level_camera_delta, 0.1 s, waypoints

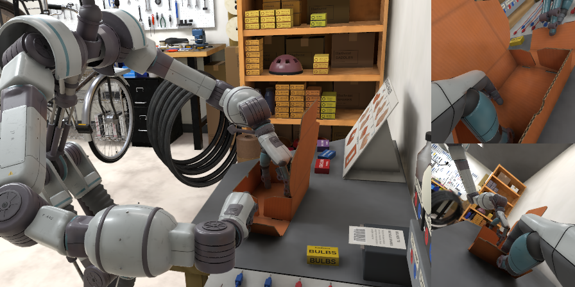R 46 541 945, 27 73 62, 29 -68 67, 0, tips 22 50 153, 25 68 154, 8 54 88. L 159 568 1212, 0 100 -1, -62 1 78, 37, tips 21 -18 153, 21 -97 155, 9 -54 93. Base. Camera 591, -2 32 95, 100 6 0

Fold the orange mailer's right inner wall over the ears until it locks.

R506482509483500507500t502515495i502485494m500500496 L499517501501499501508t504503501i500490500m500500499
